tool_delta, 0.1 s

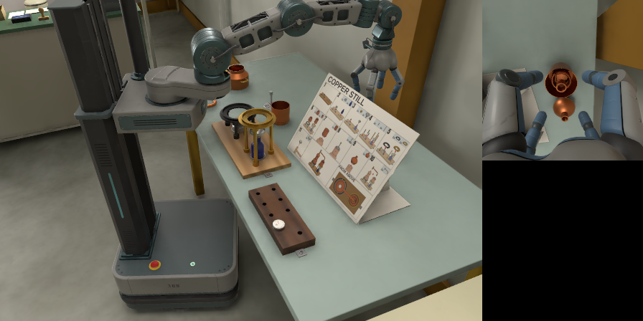R 431 645 1224, 3 100 0, 86 -2 -51, 100, tips 0 -60 157, 59 0 157, 0 60 158, -60 0 158. Base. Camera 1534, -3 60 80, 100 4 0

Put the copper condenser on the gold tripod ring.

R498500514500500500501t500500500i500500500m500500500r500500500 B500500500
